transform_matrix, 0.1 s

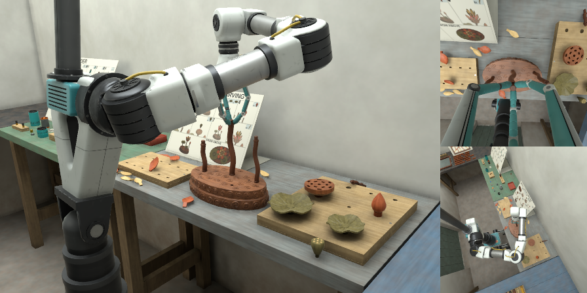R 493 -20 239, 0 -1 -100, -39 -92 1, 9, tips 0 -12 198, 9 4 198, -10 5 198. Base. Camera -327 -885 543, 63 71 -31, 74 -67 -4
matrix: 0.922 -0.388 0.001 0.493 -0.388 -0.922 -0.008 -0.020 0.004 0.007 -1.000 0.239; gripper: 0.009; thumb: 0.000 -0.012 0.198; index: 0.009 0.004 0.198; middle: -0.010 0.005 0.198
base: 0.000 0.000 0.000

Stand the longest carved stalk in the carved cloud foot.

matrix: 0.921 -0.389 0.000 0.494 -0.389 -0.921 -0.013 -0.021 0.005 0.012 -1.000 0.237; gripper: 0.008; thumb: 0.000 -0.013 0.198; index: 0.009 0.004 0.199; middle: -0.011 0.005 0.199
